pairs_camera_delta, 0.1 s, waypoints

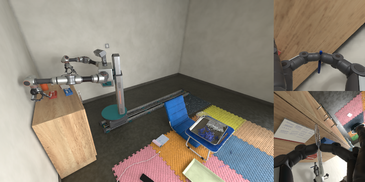R -953 -243 1697, 29 96 -4, 95 -29 -14, 1, tips 0 -11 129, 23 78 145, 0 7 131, -23 78 145. L -1001 99 1227, -3 89 45, -39 40 -83, 0, tips 0 11 129, 23 -90 140, 0 -5 131, -23 -90 140. Base. Camera 1501, -2 -89 -46

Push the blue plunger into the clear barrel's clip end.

R: position x=+0 y=+0 z=+0 rotation rx=+0.2 ry=+0.2 rz=+0.0 grip=-1 thumb thumb_x=+0 thumb_y=+11 thumb_z=-8 index index_x=+0 index_y=+1 index_z=-1 middle middle_x=+0 middle_y=-20 middle_z=-15 ring ring_x=+0 ring_y=+1 ring_z=+0 | L: position x=+2 y=-101 z=+23 rotation rx=-4.4 ry=+11.6 rz=+18.8 thumb thumb_x=+0 thumb_y=-5 thumb_z=-3 index index_x=+0 index_y=+0 index_z=+0 middle middle_x=+0 middle_y=+9 middle_z=-6 ring ring_x=+0 ring_y=-1 ring_z=+0 | base forward=+0 left=+0 turn_left=+0.0
